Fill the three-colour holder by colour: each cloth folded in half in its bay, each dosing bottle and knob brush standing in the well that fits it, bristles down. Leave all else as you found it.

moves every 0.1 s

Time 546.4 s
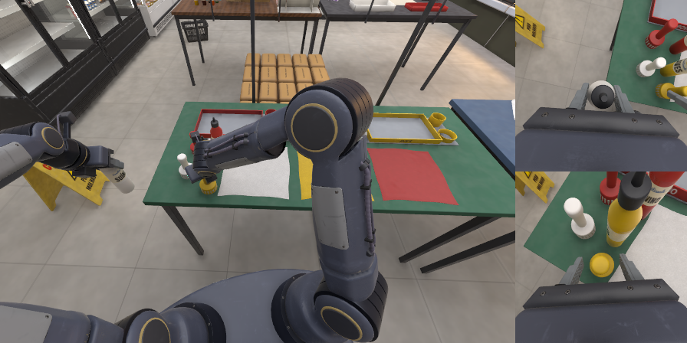C552 R454645360472585544585500553061e524545307 L392621349495588548599500510045e413538251 E487552

R501499500500500500465
hold
hold
hold
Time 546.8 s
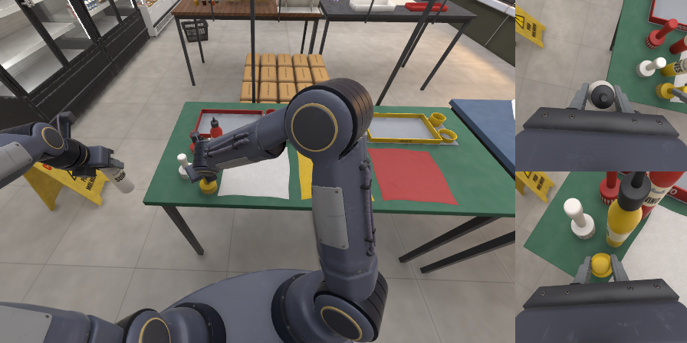C552 R454645361473585544585500553031e524545307 L392621349495588548599500510045e413538251 E487552

hold
hold
R501494499500500500494 L506498498
R502483498 L515498496500499500500
R504471494501501501500 L526497494500498500500
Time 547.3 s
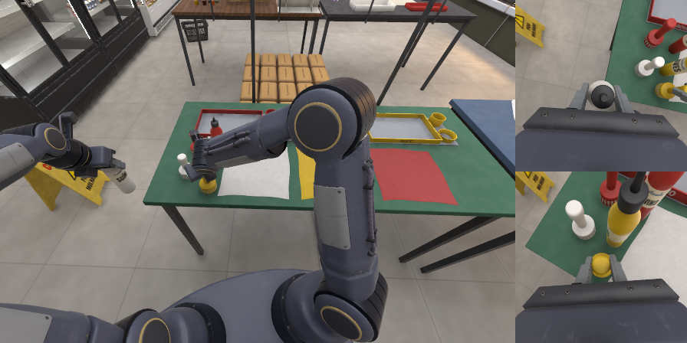C552 R454643360473586544585500553031e526544306 L395621348495588548599500511045e414538250 E487552

R509464486501502501500 L535497491500497500500
R518468478500504500500 L541497489500496500500
R531480476500506500500 L545497488500496500500
R541492485500506500500 L545497489500496500500
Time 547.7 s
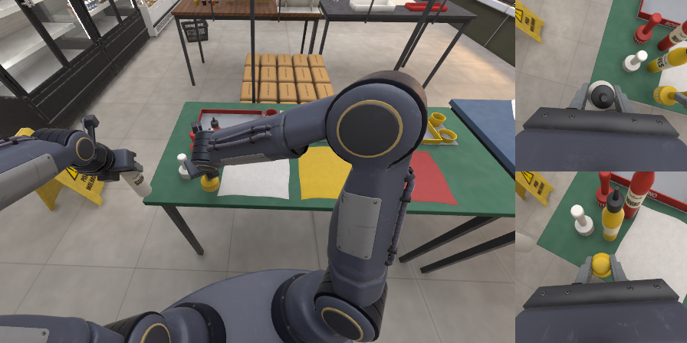C552 R461631353475585546588500548031e536538298 L410620344492588547599500516045e416536245 E487552

R548498502500506500500 L542498489500496500500
R550499515499506500500 L535498491500496499500
R551499522500507500500 L527498493
R549499525500506500500 L517498495500499500500
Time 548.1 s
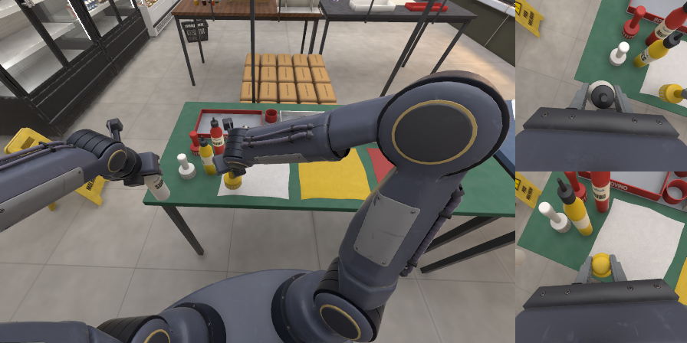C552 R481630357478585548592501540031e548536293 L425620341490588547598500521045e417536243 E487552

R547500526500505499500
R546499529500505499500
R543499530500506500500
R540499533500506500500
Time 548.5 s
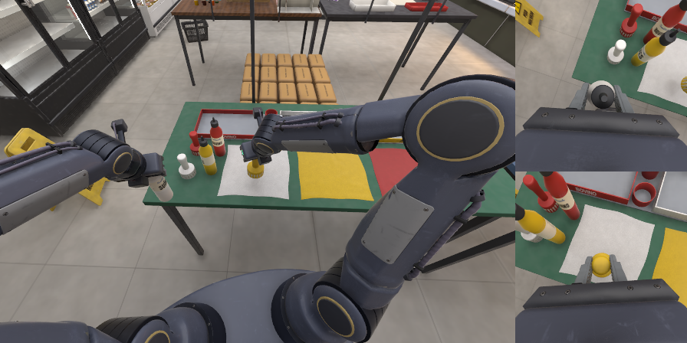C552 R500630369483585549594500533031e555537294 L426620340490588547598500521045e417536243 E487552

R538499537501506500500
R531499541501506500500
R523498544501506500500
R513499539500505500500
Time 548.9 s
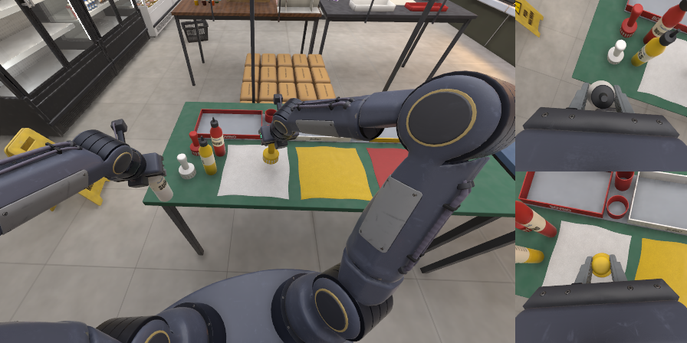C552 R513630387487585551597500525031e557540300 L426620340490588547598500521045e417536243 E487552

R505499530500503500500
R501499519500502500500e498509514
R500498508
hold
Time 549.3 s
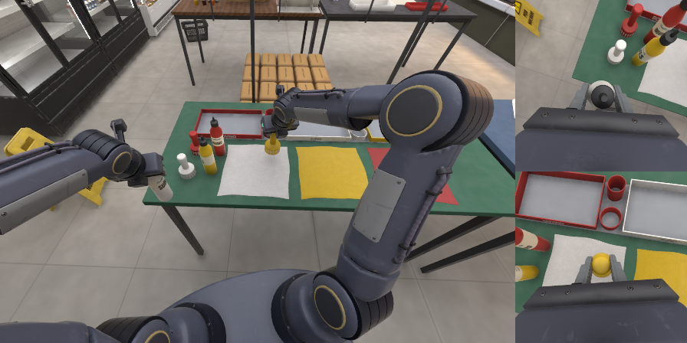C552 R514630396489586551598500522031e556543306 L426619340490588547598500521045e417536243 E487552

R500498498501500500500
hold
R500499499
hold
hold
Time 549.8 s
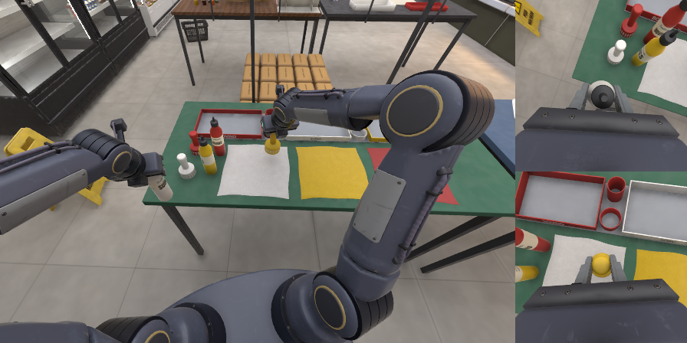C552 R514630396489585551598500522031e556543306 L426619340490588547598500521045e417536243 E487552

R499499499 L500499499
hold
hold
hold
B500498500
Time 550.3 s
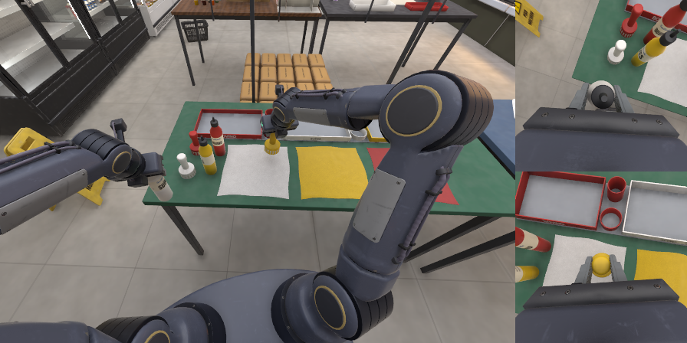C552 R514630396489585551598500522031e556543306 L426619340490588547598500521045e417536243 E487552

B501494499
L501499499 B502487497
B504479495
B505472493
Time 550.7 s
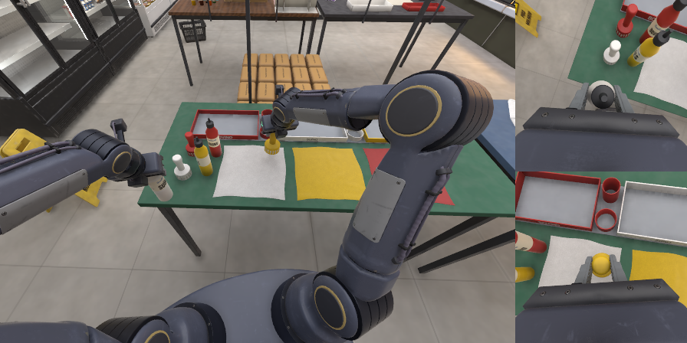C552 R514630396489585551598500521031e556543306 L426620341490588547598500521045e418536243 E487552

B505466492
B506459490
B507454489
B508447487
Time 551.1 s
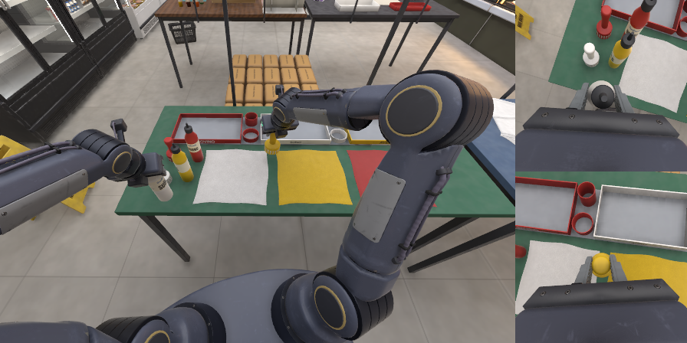C552 R514630396489585551598500522031e557543306 L426620341490588547598500521045e418536243 E487552

B509444487
B510438486
B510435485
B510432484
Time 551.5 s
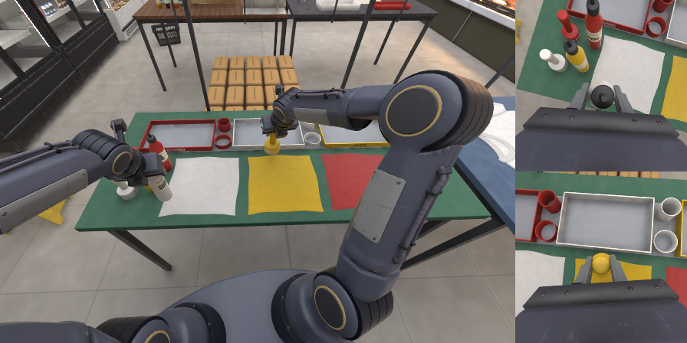C552 R514630396489585551598500522031e556543306 L426620340490588547598500521045e418536243 E487552

B510429483
B511428483
B511426482
B512424482
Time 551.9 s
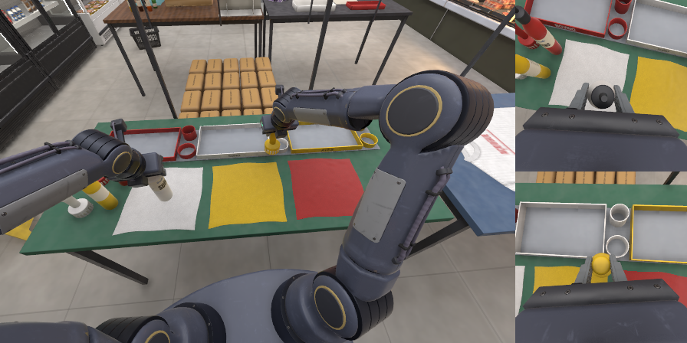C552 R514630396489585551598500522031e556543306 L426620340490588547598500521045e418536243 E487552

B511426483
B511427483
B510430483
B510432484
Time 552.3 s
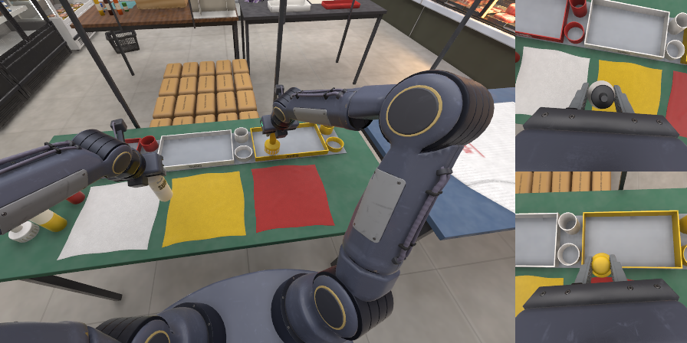C552 R514630395488585551598500522031e555543306 L426619340490588547598500521045e417536243 E487552

B510433484
B510438485
B509441486
B508447488
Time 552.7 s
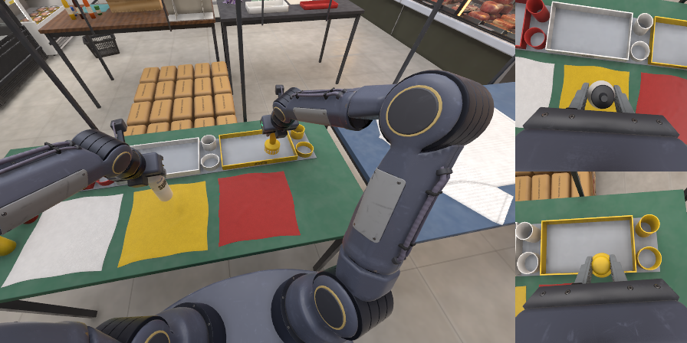C552 R514630395488585551598500522031e555543305 L426619340490588547598500521045e417536242 E487552

B507452489
B507458490
B506465491
B505471493
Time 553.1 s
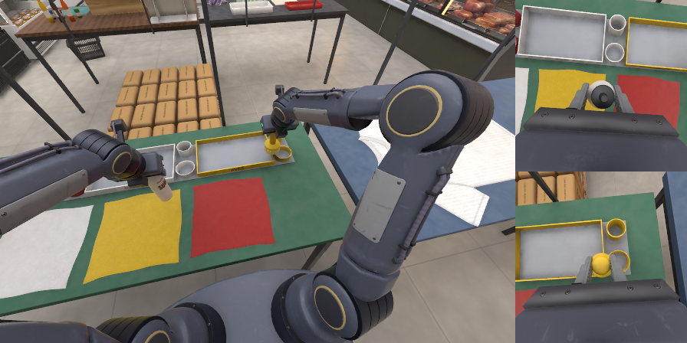C552 R514630396488585551598500522031e555543306 L426619340490588547598500521045e417536243 E487552

B503478495
B502485496
B501491498
hold
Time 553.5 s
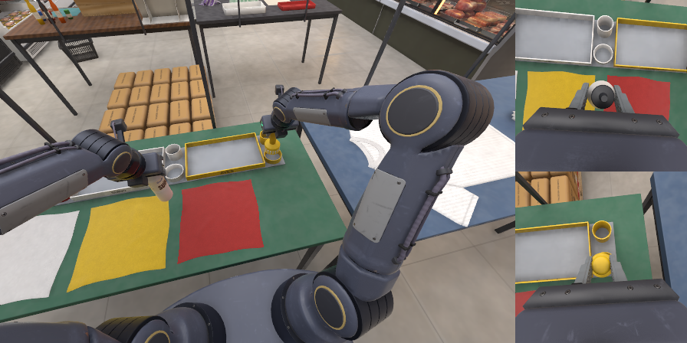C552 R514630396488585551598500522031e555543306 L426619340490588547598500521045e417536243 E487552

hold
hold
hold
hold
E502500
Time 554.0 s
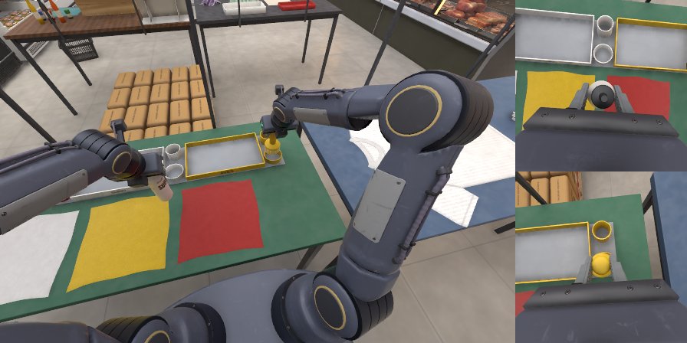C552 R514630396489585551598500522031e556543306 L426620340490588547598500521045e417536243 E487552

E516500
E537500
E552500
E548500
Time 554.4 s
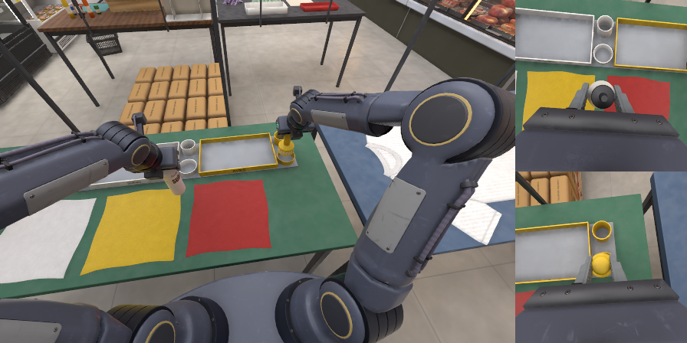C552 R532630393494585552599500510031e564543299 L439620348495588548600500510045e419536252 E494552

hold
hold
hold
hold
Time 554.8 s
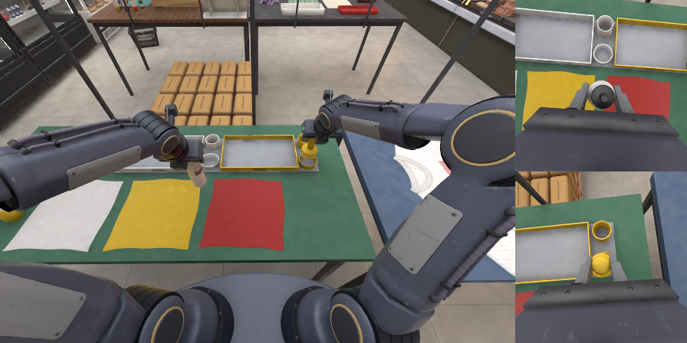C552 R549630389500585552600500500031e571543292 L452620354500588548600500499045e422536261 E500552

hold
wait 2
R504499499 L500499509
R508500499 L501499520
R507500500 L502499533
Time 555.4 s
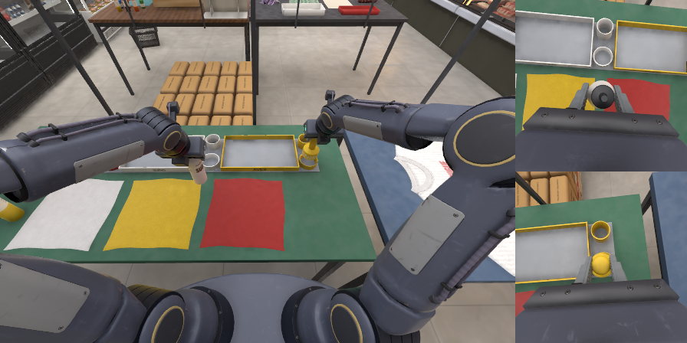C552 R551630389500585553600500500031e571543292 L452620358500588548600500499045e423536265 E500552

L502498542
L501498546
L501498548
L502499549
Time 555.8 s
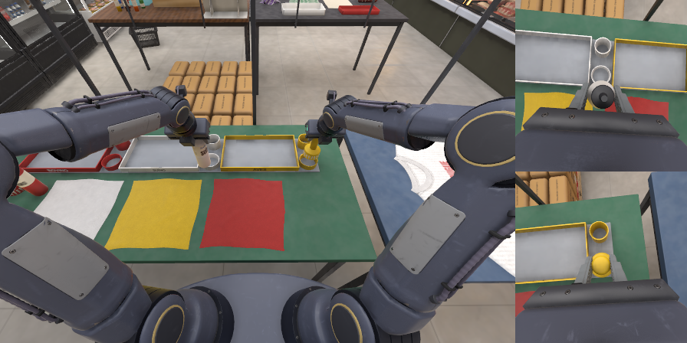C552 R552630389500585553600500500031e572543291 L452619377500588547600500499045e426539281 E500552

L502498549
L502498549
L502498548
L501498546
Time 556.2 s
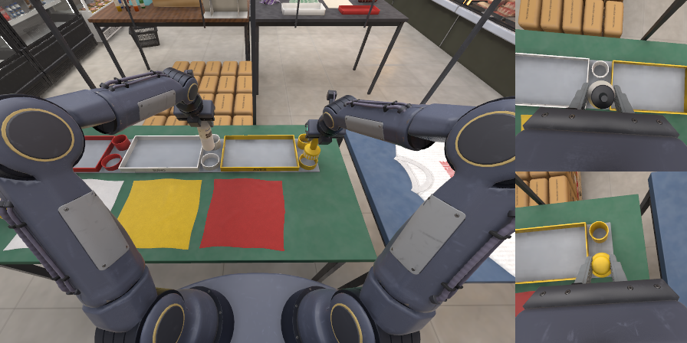C552 R552630388500585553600500500031e572543291 L453620398500588548600500499045e430546298 E500552

L501498543
L501498534
L501498523
L501498511
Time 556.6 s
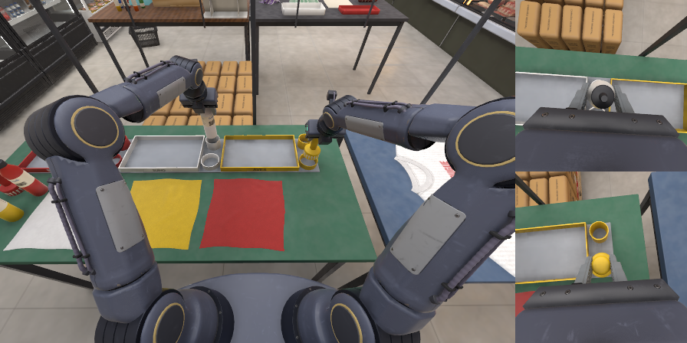C552 R552630388500585552600500500031e572543291 L454620413500588548600500499045e434554310 E500552

L500498503500499500500
L500498499
hold
hold
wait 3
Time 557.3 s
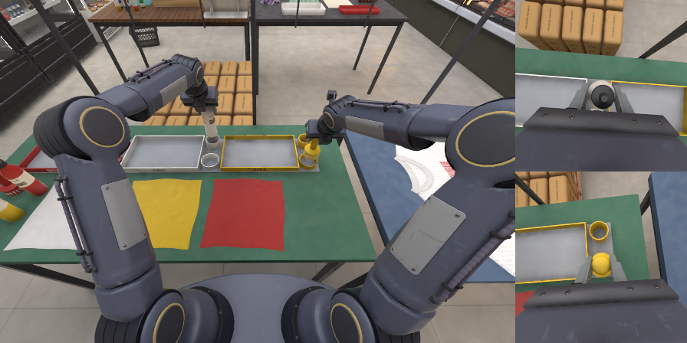C552 R552630388500585552600500500031e572543291 L454619414500588548600500500045e434555311 E500552

R499507500 L498506499
R498516502 L497514500
R498519502 L497518501
R499516501 L498515500
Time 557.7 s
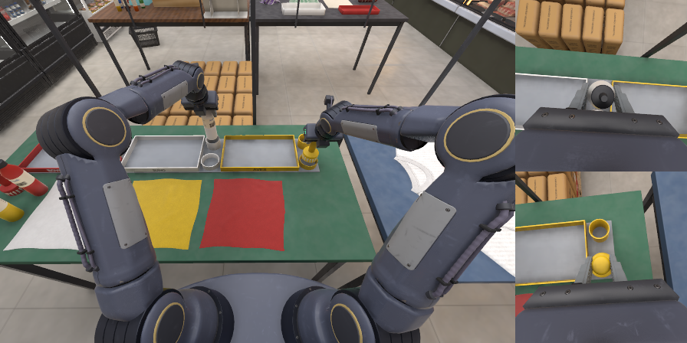C552 R551636389500585552600500500031e570544294 L453625414500588548600500500045e434556312 E500552

R500513499 L499513498
R500513499 L500513498
R500514499 L500515499
R500513499 L500516499
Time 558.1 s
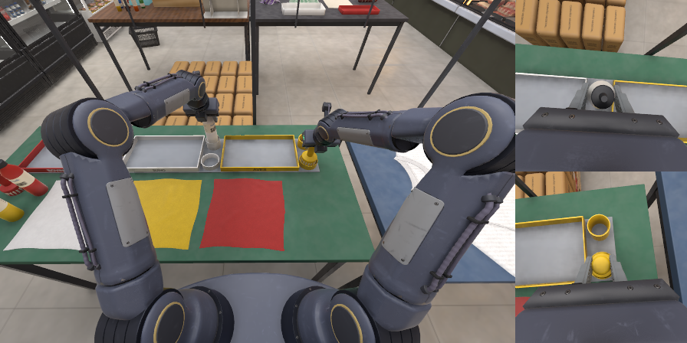C552 R551642389500585553600500500031e569545297 L453631414500588548600500500045e434557313 E500552

R500508498 L500517498
R500502499 L500513499
L500507499
hold
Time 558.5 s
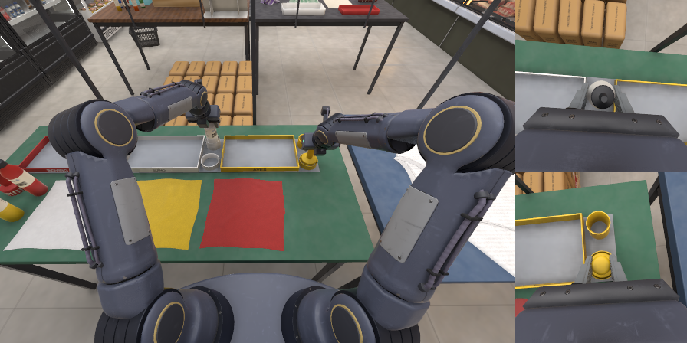C552 R551644389500585552600500500031e568546298 L453637414500588548600500500045e434559315 E500552

L500499498
hold
R500499499500500500521 L500499499500500500527
hold
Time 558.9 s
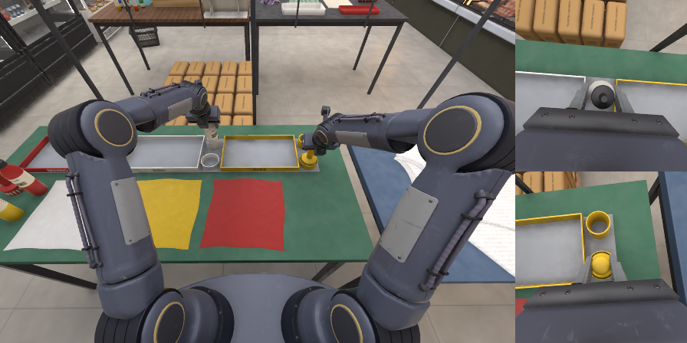C552 R551644389500585552600500500031e568546298 L453637414500588548600500500045e434559315 E500552

hold
hold
hold
hold
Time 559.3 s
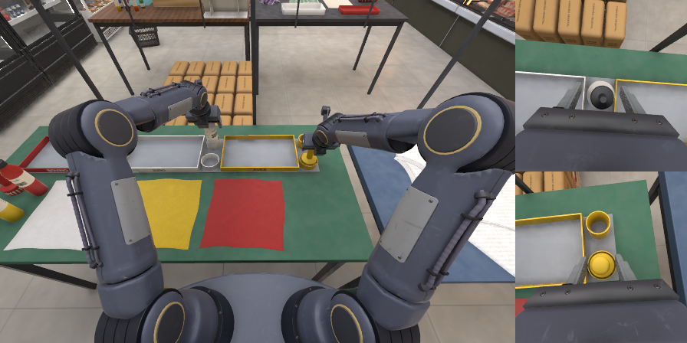C552 R551644389500585552600500500052e568546298 L453637414500588548600500500072e434559315 E500552

hold
hold
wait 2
R500490493 L500489493
R500480487 L500477487
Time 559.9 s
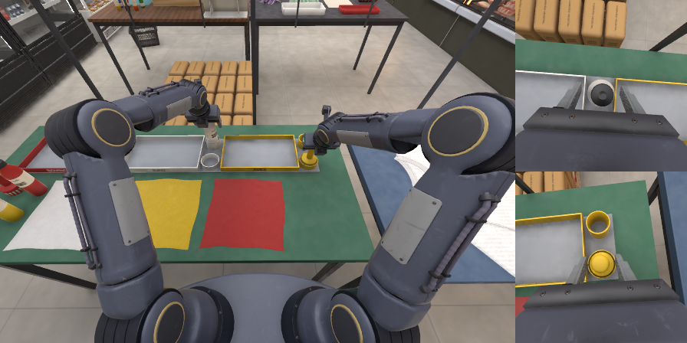C552 R551641388500585552600500500052e569545297 L453635413500588547600500500072e434558313 E500552

R499467479 L500462479
R496462474500499500528 L499456474
R485464471499498500500 L495455469
R473473470499496500500 L489460466498500500500
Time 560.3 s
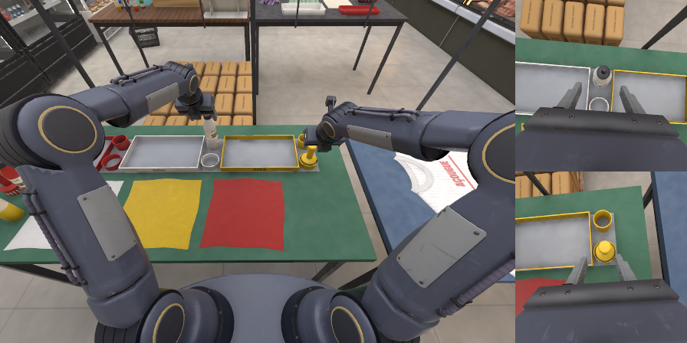C552 R547627378499585552600500502052e571539284 L451617402500588548600500500072e431548302 E500552

R462483471499495499500 L479471461495500500500
R455489472499494499500 L469481456493500500500
R452493473498493500500 L464489455492500500500
R453494473499493500500 L463491455492500500500
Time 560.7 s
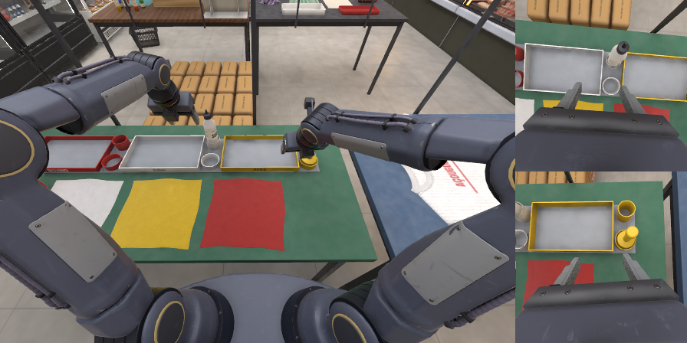C552 R529623366495586550599500511080e569536278 L439610384500592539600500500072e425542288 E500552

R453494472499493500500 L465492455492500500500
R453493473499493500500 L468492458493500500500
R452494473498493500500 L474493466494500500500
R455494474498493500500 L482496477496500500500
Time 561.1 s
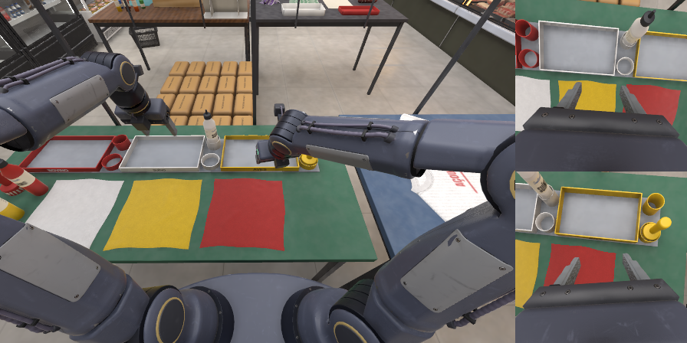C552 R509620355491587548598499520080e565535277 L427607369500595531600500500072e421539275 E500552

R456494475499493500500 L491498488
R458494475499494501500
R466495480499495501500 L500499498499500500500
R477497486499496500500 L500499499
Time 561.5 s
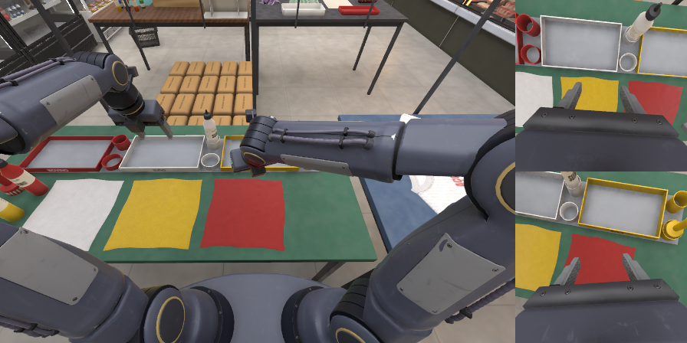C552 R493618347486588546596500528080e560535278 L425607367500596529600500500072e420538273 E500552

R488498492
R497499497
hold
hold
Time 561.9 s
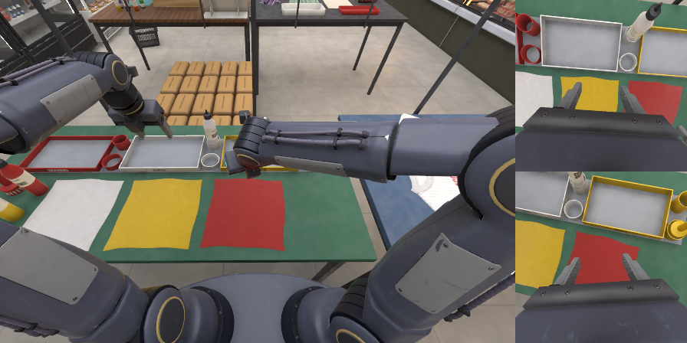C552 R491618345486588545596500530080e559535278 L425607367500596529600500500072e420538273 E500552

hold
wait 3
B500501500
B500506500
R501499499 B500512500
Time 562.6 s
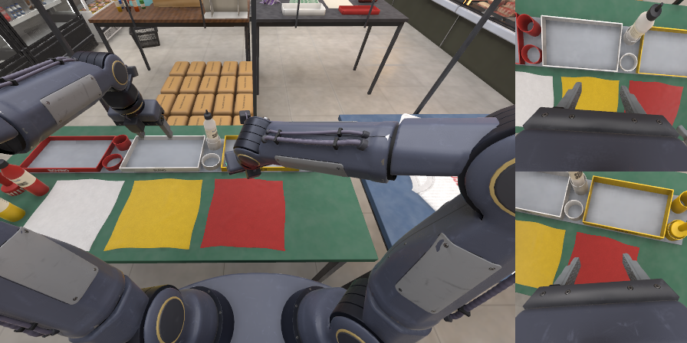C552 R491618346486588545596500530080e559535278 L425607367500596529600500500072e420538273 E500552

B500519500
B500525500
B500532499
B500537499
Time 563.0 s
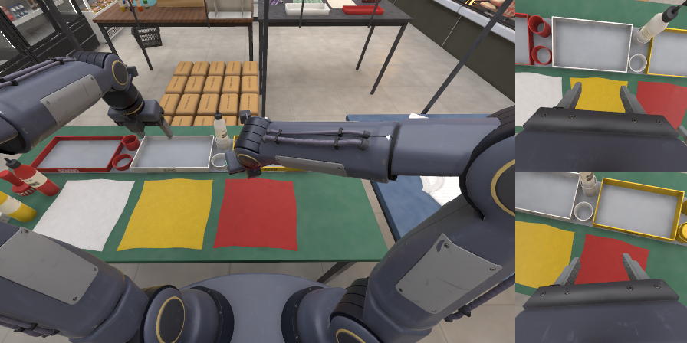C552 R491618346486588545596500530080e560535278 L425607367500596529600500500072e422538273 E500552

B500543499
B500548500
B500554500
B500558500
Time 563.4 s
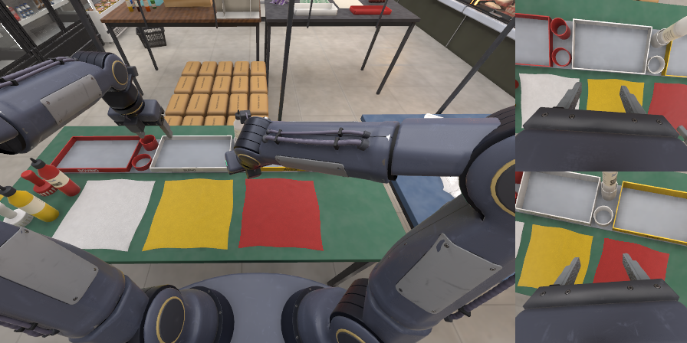C552 R491618346486588545596500530080e561535278 L425607367500596529600500500072e423538273 E500552

B500562499
B500564499
B500567499
B500570499
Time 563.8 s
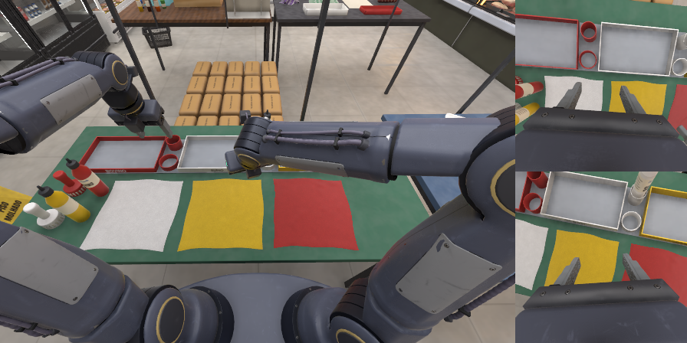C552 R491618346486588545596500530080e562535278 L425607367500596529600500500072e424538273 E500552

B500574499
B500575499
B500576499
B500575500
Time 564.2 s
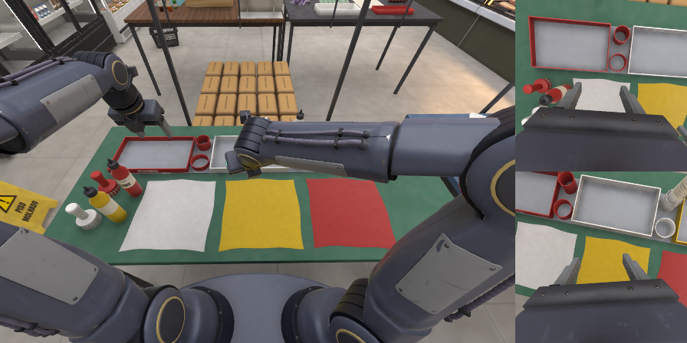C552 R492618346486588545596500530080e563535278 L425607367500596529600500500072e424538273 E500552

B500576500
B500576499
B500575499
B500574499
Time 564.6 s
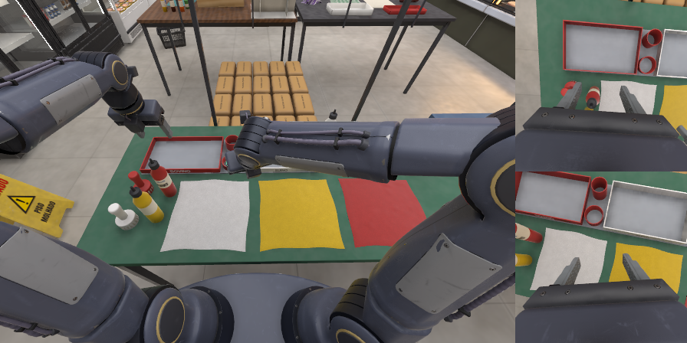C552 R492618346486588545596500530080e563535278 L425607367500596529600500500072e424538273 E500552

B501569499
B501567499
R502500499 B500564499
B499561500
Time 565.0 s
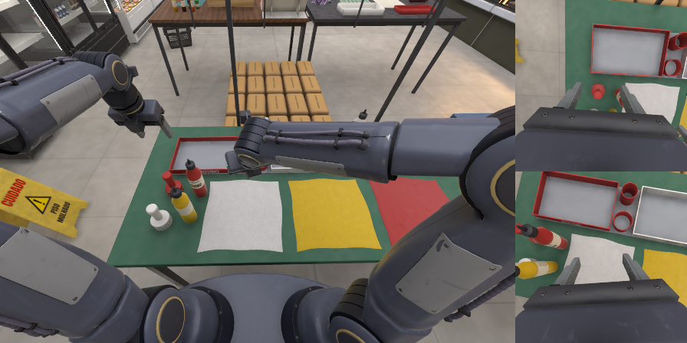C552 R492618345486588545596500529080e562535278 L425607367501596529600500500072e424538273 E500552

B500555500
B500551499
B500545499
B500540500
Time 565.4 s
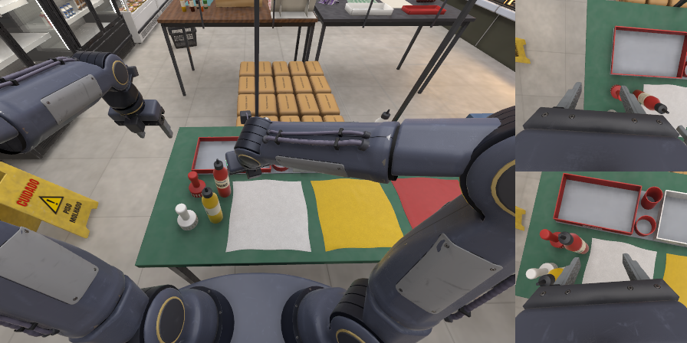C552 R492618345486588545596500529080e561535278 L425607367500596529600500500072e423538273 E500552

B500536500
B500529500
B500522499
B500516500
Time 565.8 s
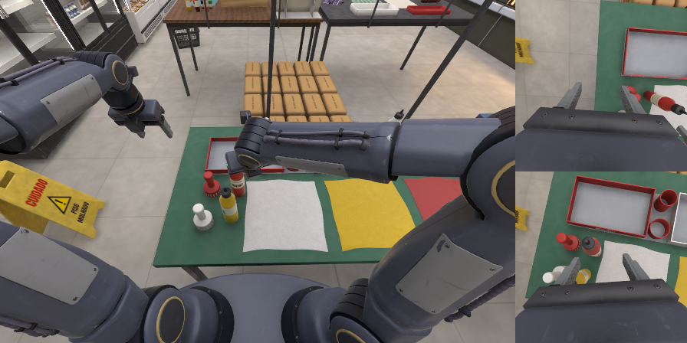C552 R492618345486588545596500529080e560535278 L425607367501596529600500500072e422538273 E500552

B500509500
hold
hold
hold
